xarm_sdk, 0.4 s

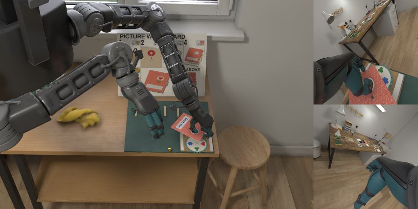R 521 92 433, 0 0 -100, 100 0 0, 96, tips 15 -12 123, 21 106 124, 4 106 125, -13 107 122. L 475 460 47, 2 2 -100, -98 -18 -3, 13, tips 18 -27 106, 18 -66 108, 6 -44 71, -10 -41 63. Base. Camera 1070 -441 1249, -50 52 -70, 70 71 3
right.set_servo_cartesian([521.5, 91.9, 433.1, -180.0, 0.0, 90.0])
right.set_gripper_position(850)
right.move_thumb(14.9, -12.0, 123.1)
right.move_index(21.1, 105.6, 124.2)
right.move_middle(3.9, 106.3, 125.3)
right.move_ring(-12.6, 106.7, 121.6)
left.set_servo_cartesian([474.6, 459.7, 46.8, -178.5, 1.1, -79.8])
left.set_gripper_position(111)
left.move_thumb(17.8, -27.1, 106.3)
left.move_index(17.7, -65.8, 107.9)
left.move_middle(6.2, -43.5, 70.6)
left.move_ring(-9.9, -41.1, 62.5)
base.move(0.0, 0.0, 0.0)

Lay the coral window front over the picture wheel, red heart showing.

right.set_servo_cartesian([521.7, 92.0, 433.3, -180.0, 0.0, 90.0])
left.set_servo_cartesian([508.9, 472.1, 44.4, -179.2, 0.5, -51.6])
left.set_gripper_position(0)
left.move_thumb(17.4, -29.0, 105.3)
left.move_index(17.9, -61.8, 106.3)
left.move_middle(6.2, -43.5, 70.8)
left.move_ring(-9.9, -41.2, 62.5)
base.move(0.0, -0.1, 0.0)
